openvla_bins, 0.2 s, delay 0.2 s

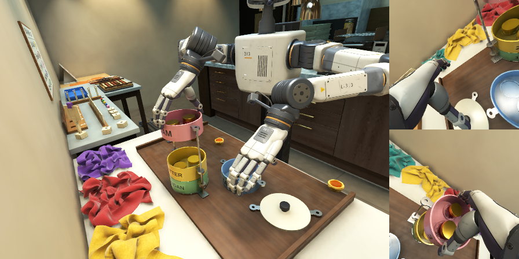R -40 -31 612, 10 89 44, -83 32 -46, 96, tips 15 -23 118, 21 115 119, 4 114 122, -12 111 120, -28 104 103. L 152 120 528, 11 90 43, 83 -32 46, 96, tips 15 30 113, 21 -123 113, 4 -124 114, -12 -124 110, -29 -118 91. Base. Camera 488, -10 -90 -43

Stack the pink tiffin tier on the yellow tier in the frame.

128 131 129 128 128 128 255 128 128 128 128 128 128 128 128 128 128 128 128 128 128 128 128 128 128 128 128 128 255 128 128 128 128 128 128 128 128 128 128 128 128 128 128 128 128 128 128
